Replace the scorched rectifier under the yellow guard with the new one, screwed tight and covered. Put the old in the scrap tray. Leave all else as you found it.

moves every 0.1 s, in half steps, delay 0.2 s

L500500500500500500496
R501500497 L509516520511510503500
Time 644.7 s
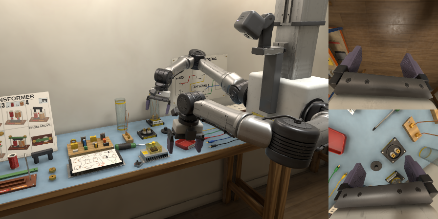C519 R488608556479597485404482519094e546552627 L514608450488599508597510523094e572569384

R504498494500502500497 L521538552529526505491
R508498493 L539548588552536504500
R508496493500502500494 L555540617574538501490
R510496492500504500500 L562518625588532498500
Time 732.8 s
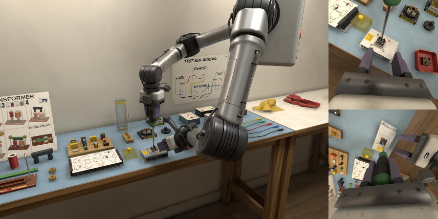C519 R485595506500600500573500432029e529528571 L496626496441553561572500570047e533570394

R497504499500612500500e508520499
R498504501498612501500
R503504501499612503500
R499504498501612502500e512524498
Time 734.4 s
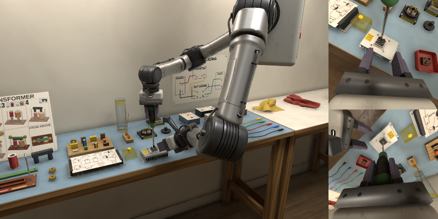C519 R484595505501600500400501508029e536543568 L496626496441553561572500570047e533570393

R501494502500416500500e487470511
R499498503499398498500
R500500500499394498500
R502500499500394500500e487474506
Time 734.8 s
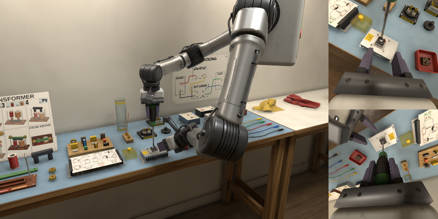C519 R484594505500600500406500467029e533538570 L496626496441553561572500570047e533570394

R502498499500392500500
R501498504500392500500
R498500501499394498500
R501500502500394500500e490476501
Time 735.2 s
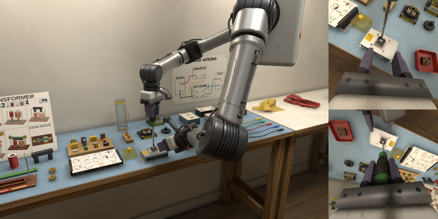C519 R485594505500600500459500409029e531533571 L496626496441553561572500570047e533570393

R500498500500394500500
R499498504500392500500
R501500502500392500500e492480501
R501500502500394500500
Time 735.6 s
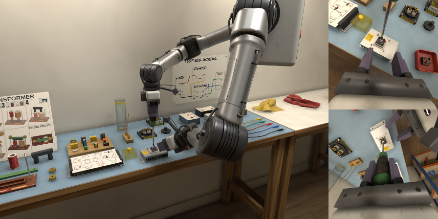C519 R485594506500600500536500407029e530529571 L496626497441553561572500570047e533570393

R498500501500394500500
R498500501500392500500e492480496
R498500501500392500500
R498498501500394500500
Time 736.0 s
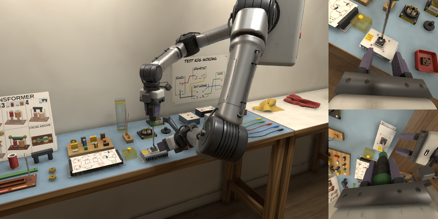C519 R485594506500600500592500461029e528525571 L496626496441553561572500570047e533570393

R499500498500394500500
R499500498500392500500e494484496
R497500499500392500500
R498498501500394500500
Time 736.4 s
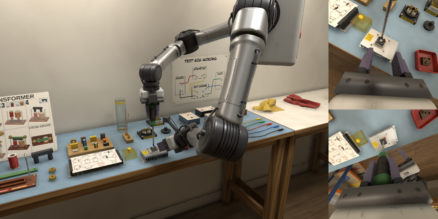C519 R484594506500600500592500539029e527522570 L496626496441553561572500570047e533570394

R499498498500394500500
R499500498500392500500e494486496
R500500500500400500500
R500498500500438500500
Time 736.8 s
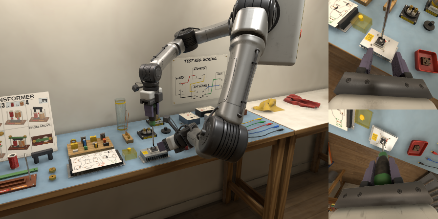C519 R484594506500600500536500593029e526519570 L496626496441553561572500570047e533570394

R500500500500478500500
R499500498500496500500
hold
R500500500
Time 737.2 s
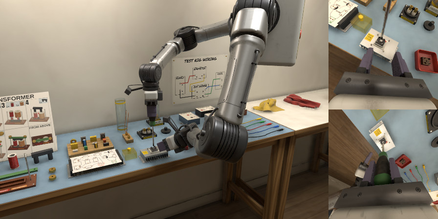C519 R484594506500600500498500600029e526519569 L496626496441553561572500570047e533570393

R502508499
R502514499500508500500
R502510499500544500500
R500504500500584500500e503506501
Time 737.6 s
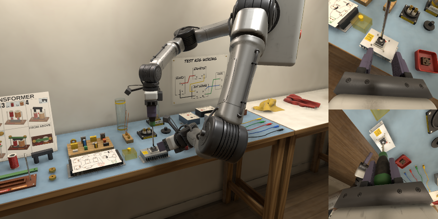C519 R484595505500600500499500600029e526520569 L496626496441553561572500570047e533570393

R501504504498604501500
R501504504498608501500
R502504499500608500500
R502504499500608500500e504514501
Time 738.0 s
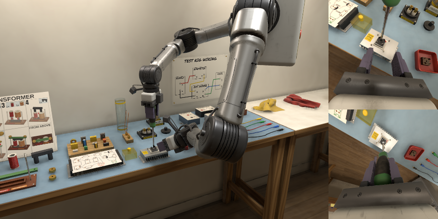C519 R484596506500600500556500583029e527522570 L496626496441553561572500570047e533570393

R502504499500608500500
R503504501498608501500
R503504501498608501500e506514504
R503504501498610501500
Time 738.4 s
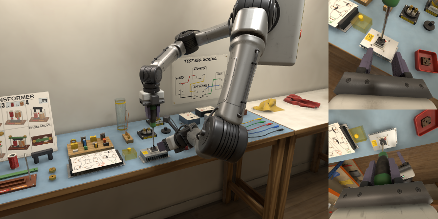C519 R485596506500600501599500517029e528525570 L496626497441553561572500570047e533570394

R501504497500610500500
R501504497500608500500
R499504503497608499500e504518499
R500504500498608501500
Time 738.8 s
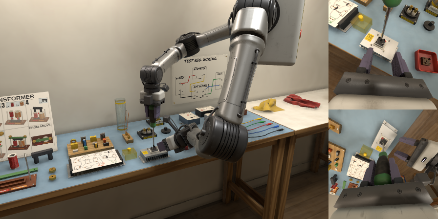C519 R485596505500600501575501433029e529528570 L496626496441553561572500570047e533570394

R499504498500608500500
R499504498500608500500
R501504502498608501500e511524501
R501504502498608501500
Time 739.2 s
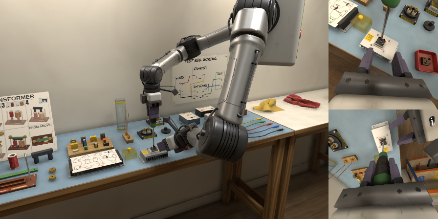C519 R485596505500600501514501401029e531532570 L496626496441553561572500570047e533570394

R497504499500610500500
R497504499500610500500e509524495
R499504498501608502500
R501504502499608503500
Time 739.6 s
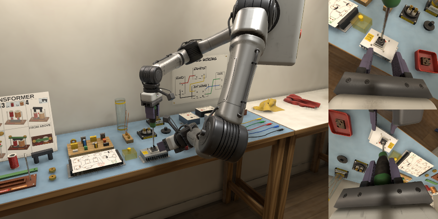C519 R485596505501600501438501421029e533537569 L496626496441553561572500570047e533570394

R501504502499608503500e514526498
R499504503498602501500
R498504501500564500500
R498504501500524500500
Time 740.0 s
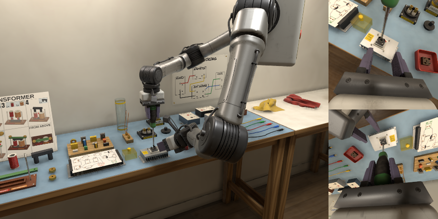C519 R484596505500600500400500498029e535542569 L496626496441553561572500570047e533570393

hold
hold
R500496500
R499488504498494501500
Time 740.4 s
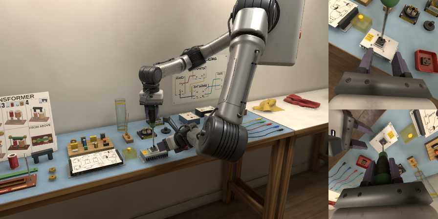C519 R484596505500600500400500508029e536543568 L496626496441553561572500570047e533570393

R501488504498456501500
R501494502500416500500e488474508
R502500499500396500500
R500498500500394500500
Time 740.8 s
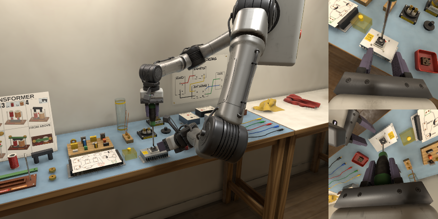C519 R485594505500600500403500476029e535540570 L496626496441553561572500570047e533570393

R500500500500394500500e487474504
R500500500500394500500
R501500502500392500500
R503500501500392500500e488474502
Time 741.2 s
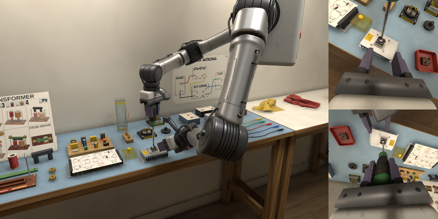C519 R485594505500600500449500414029e532535571 L496626496441553561572500570047e533570393

R500498500500394500500
R498498501500394500500
R500500500500392500500
R500500500500394500500e491478499
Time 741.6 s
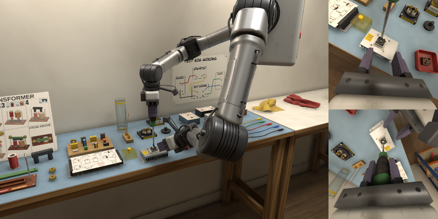C519 R485594506500600500536500407029e530530571 L496626496441553561572500570047e533570393

R498500501500394500500
R498498501500392500500
R500498500500392500500
R499498498500392500500e492480496
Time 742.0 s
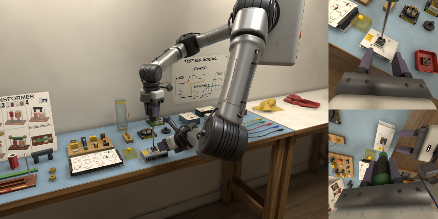C519 R485594506500600500588500452029e529526571 L496626496441553561572500570047e533570394

R498500501500394500500
R498500501500394500500
R500500500500394500500
R499500498500392500500e492480494
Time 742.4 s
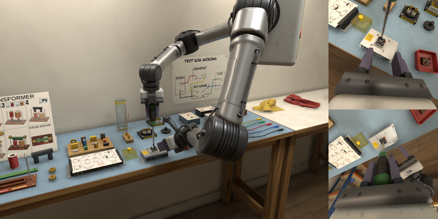C519 R484594506500600500592500539029e527523571 L496626496441553561572500570047e533570394

R499500498500392500500
R497498499500394500500
R501500497500394500500
R501500497500400500500
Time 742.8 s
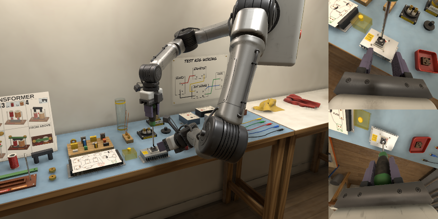C519 R484594505500600500545500589029e526520570 L496626496441553561572500570047e533570393

R500506500500436500500
R498512501500484500500e502500499
R501512502498542501500e499504498
R500504500500584500500
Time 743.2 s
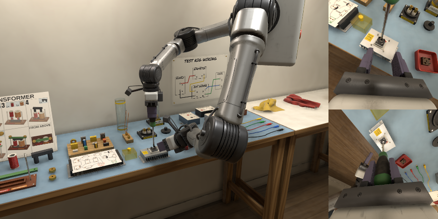C519 R484596505500600500500500600029e526520569 L496626496441553561572500570047e533570393

R500504500500604500500
R500504500500608500500
R501504504498610501500
R501504504498610501500e504512505
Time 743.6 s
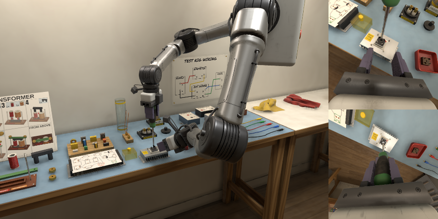C519 R484596505500600501564499577029e527522569 L496626496441553561572500570047e533570393

R500504500500608500500
R502504499500610500500
R504504499501610502500
R501504502498608501500
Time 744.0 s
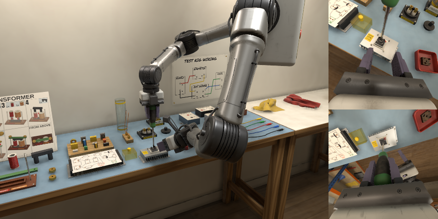C519 R484596506500600501600500507029e528525570 L496626496441553561572500570047e533570393

R501504502498608501500e504516501
R501504502498610501500
R500504500500610500500
R500504500500610500500
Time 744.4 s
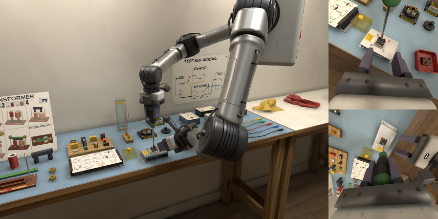C519 R485596506500600500575500433029e529528571 L496626496441553561572500570047e533570394

R500504500500608500500e508520499
R500504500500608500500
R500504500500610500500
R501504497501610502500
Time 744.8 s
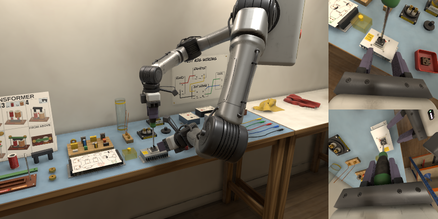C519 R485596505501600500504500400029e531532570 L496626496441553561572500570047e533570394

R503504501499610503500e508522499
R499504503498610501500
R499504503498608501500
R498504501500608500500
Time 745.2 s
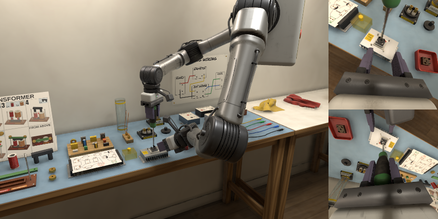C519 R485596505500600500431500428029e533537570 L496626497441553561572500570047e533570393

R498504501500610500500e513526494
R498504501500602500500
R500504500501566502500
hold
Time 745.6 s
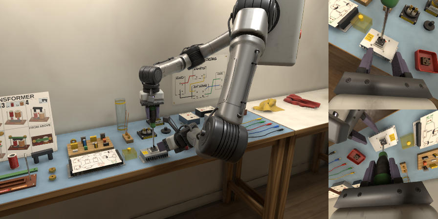C519 R484596505501600500400501498029e535543568 L496626496441553561572500570047e533570393

hold
hold
R500496500
R499488503498494501500
R501488504498456501500
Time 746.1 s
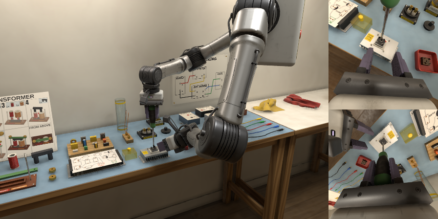C519 R484596505500600501400500508029e536544568 L496626496441553561572500570047e533570393

R501494502500416500500e488474508
R501500497502398499500
R500500500500394500500
R500500500499392498500e488472508
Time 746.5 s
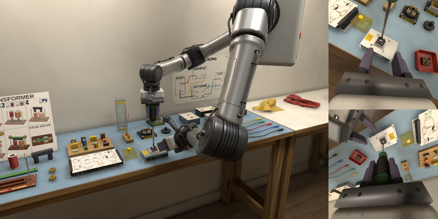C519 R485594505500600500406500467029e534539570 L496626496441553561572500570047e533570394

R501498504500394500500
R500498500500394500500
R503500501500394500500
R500500500500392500500e490474501
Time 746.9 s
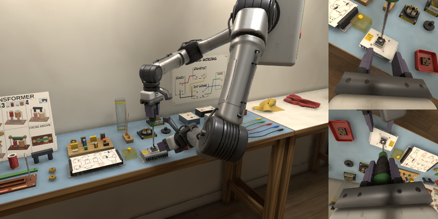C519 R485594505500600500458500409029e532534571 L496626496441553561572500570047e533570393

R499500503500392500500
R499498503500392500500
R500500500500394500500
R499500498502394499500e491478497
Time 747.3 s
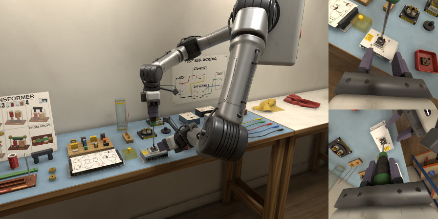C519 R485594506500600500537500407029e530530572 L496626496441553561572500570047e533570394

R498498501500392500500
R500498500500394500500
R500500500500394500500e493480498
R499500498500392500500
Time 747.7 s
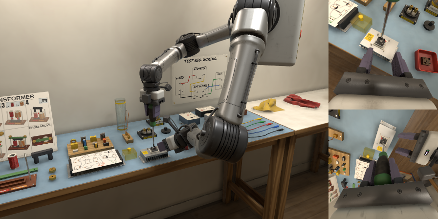C519 R485594506500600500592500461029e528526571 L496626496441553561572500570047e533570393

R498498501500392500500
R498500501500394500500
R500500500500394500500e495484497
R499500498500392500500
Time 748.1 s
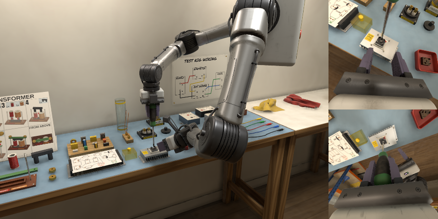C519 R485594506500600500592500540029e527523571 L496626496441553561572500570047e533570393

R497500499500392500500
R500500500500394500500
R502500499500400500500e495486497
R500506500500436500500
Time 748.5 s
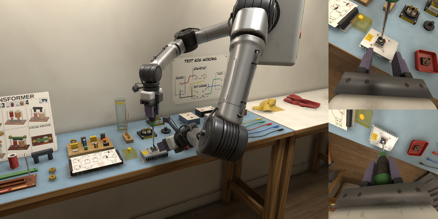C519 R484594505500600500526500597029e526520570 L496626496441553561572500570047e533570394

R499512498500484500500
R502512499500542500500
R500504500500586500500
R500504500500604500500e505512503
